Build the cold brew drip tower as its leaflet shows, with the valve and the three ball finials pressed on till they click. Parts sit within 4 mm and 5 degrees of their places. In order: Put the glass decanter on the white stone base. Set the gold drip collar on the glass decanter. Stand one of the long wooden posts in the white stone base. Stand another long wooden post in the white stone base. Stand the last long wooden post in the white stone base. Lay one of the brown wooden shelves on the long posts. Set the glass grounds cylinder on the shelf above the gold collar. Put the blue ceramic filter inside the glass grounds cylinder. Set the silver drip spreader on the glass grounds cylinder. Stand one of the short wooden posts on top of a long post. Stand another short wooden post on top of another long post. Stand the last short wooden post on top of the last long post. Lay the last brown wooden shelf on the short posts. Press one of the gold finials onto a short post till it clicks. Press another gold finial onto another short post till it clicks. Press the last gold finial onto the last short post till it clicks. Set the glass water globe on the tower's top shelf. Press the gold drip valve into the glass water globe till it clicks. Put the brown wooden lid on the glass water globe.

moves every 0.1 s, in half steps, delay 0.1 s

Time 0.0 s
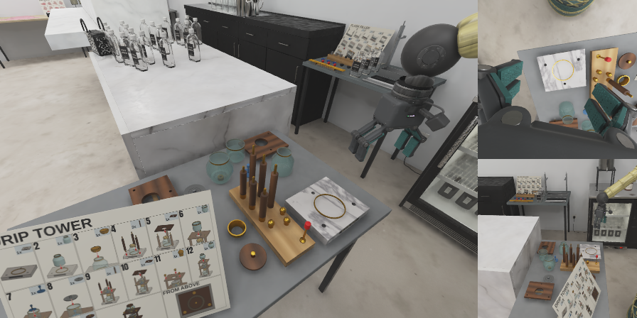C540 R585582355499600499401499488112e672472292

hold
B500500503
B501500510
B501500520
R496500501 B501500531
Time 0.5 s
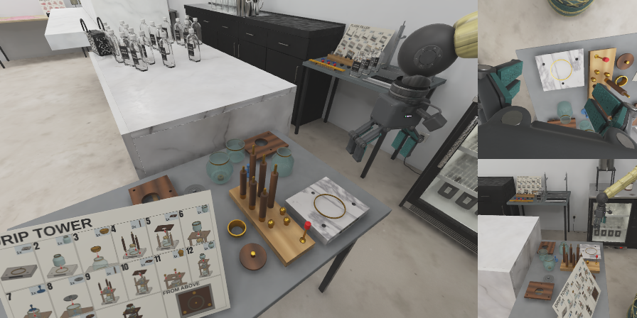C540 R582582354499600499401499486112e671472293

B502500540
R498500499 B503500549
B504500557
R498500499 B504500563
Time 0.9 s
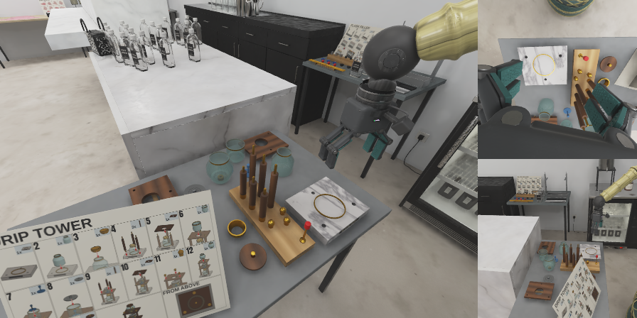C540 R561582350499600499404499473112e659472300

B504500569
B504500574
R498500499 B504500577
B504500579
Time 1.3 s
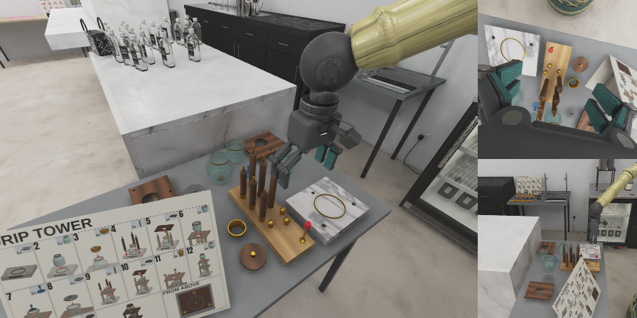C540 R530582336500600499412499453112e637472308

B505500580
B505500579
B504500576
B504500572
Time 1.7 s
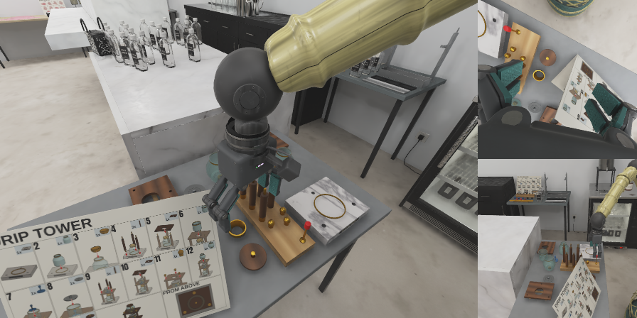C540 R499582313500600499426499433112e609472312

B504500567
B504500562
R500500502 B503500555
B503500546
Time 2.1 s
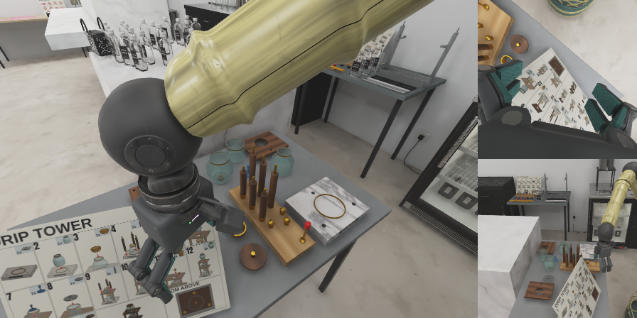C540 R478582289500600499441500419112e586472310

B502500537
R502500501 B502500528
B501500518
R500498502
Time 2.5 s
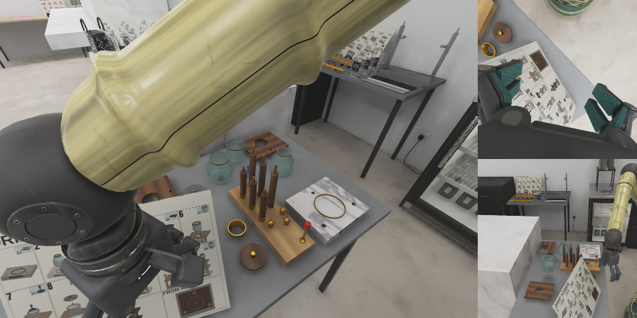C540 R470582275500600499450500414112e573472306

R502498501
hold
hold
hold
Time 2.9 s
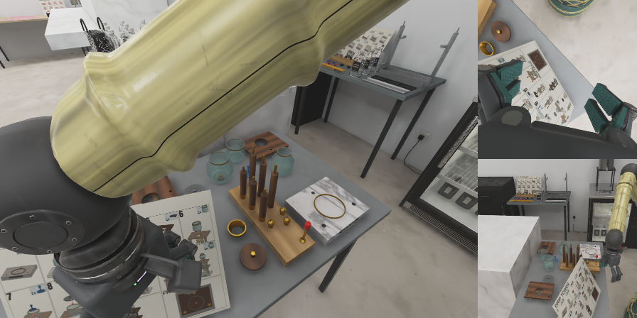C540 R470582275500600499450499413112e572472306

hold
hold
R500496500
R500490500e500490500
R500482500e498480500
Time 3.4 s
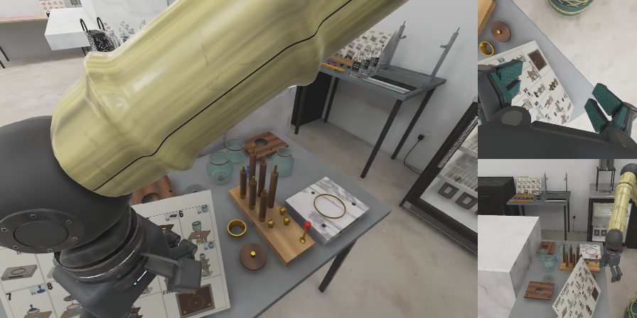C540 R470582275500600499450499413112e572472306

R500474498e498472500
R500468498e500466500
R500460500e500460500
R502454500e502456500
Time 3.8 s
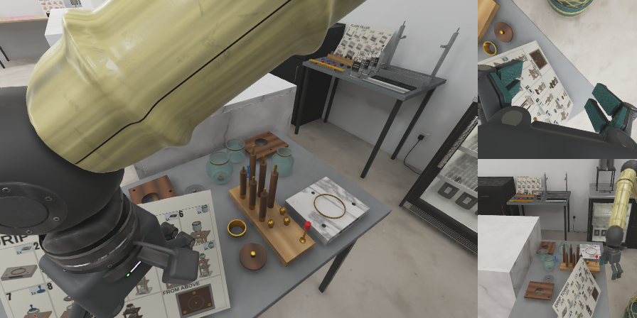C540 R470576275500600499450499413112e572466306

R500448500e504456499
R500450500e504458499
R500454500e502458500
R500458500e500458500
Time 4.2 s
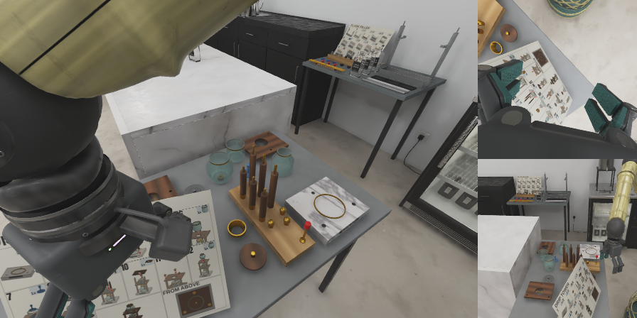C540 R470565275500600499450499413112e573456306

R500460498e500458500
R501460498e500460500
R502462500e500460500
R500460500e500460500
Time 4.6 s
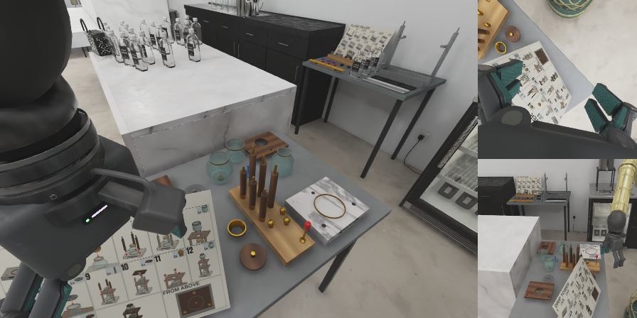C540 R470555274500600499450499413112e573445306

R500460500e500460500
R500460500e500460500
R500458500e500460500
R500458498e500460500
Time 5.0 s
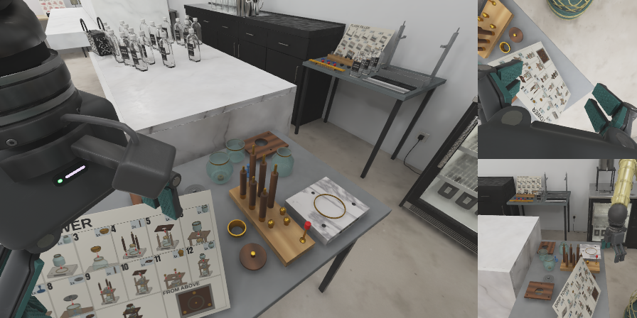C540 R470547275500600499450499413112e573438306

R500462498e500460500
R500464500e498460500
R500458500e500458500
R500454500e502458500
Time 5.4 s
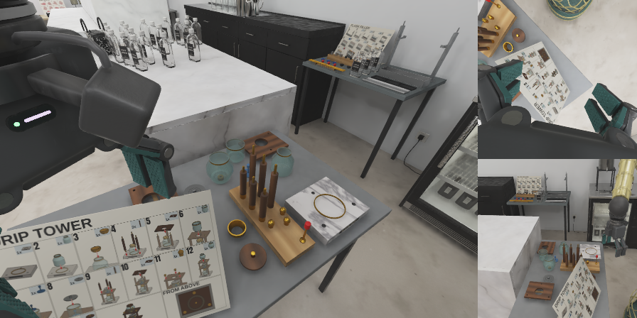C540 R470539275500600499450499413112e573429306

R500458500e500460500
R500462500e498460500
R500462498e498458500
R500456498e500458500
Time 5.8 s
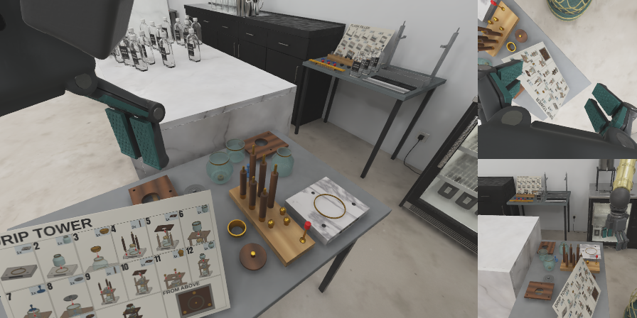C540 R470529275500600499450499413112e573420306

R502456500e502458500
R502458500e500458500
R500460500e500458500
R500460500e500460500
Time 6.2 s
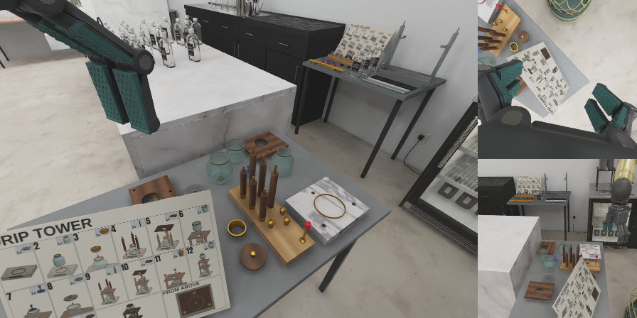C540 R470520275500600499450499413112e573411306

R500460498e500460500
R500460498e500460500
R500460500e500460500
R500460500e500460500
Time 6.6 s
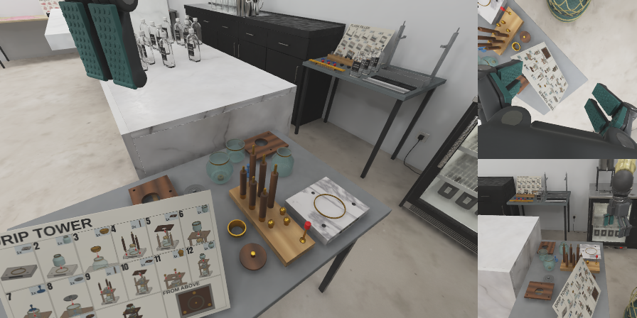C540 R470511275500600499450499413112e573402306

R500464500e498460500
R500472498e494462501
R500480498e496474501
R500488500e500486500
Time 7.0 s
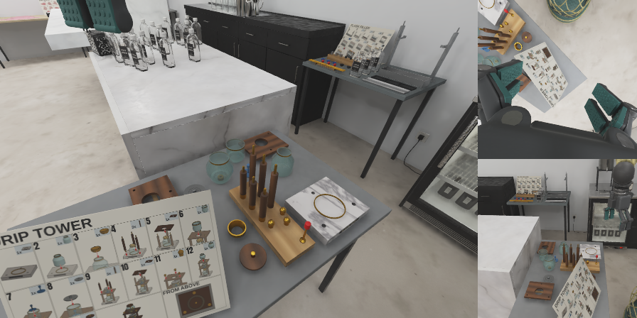C540 R470504275500600499450499413112e572393306

hold
hold
R500500500500500500468
R504506507
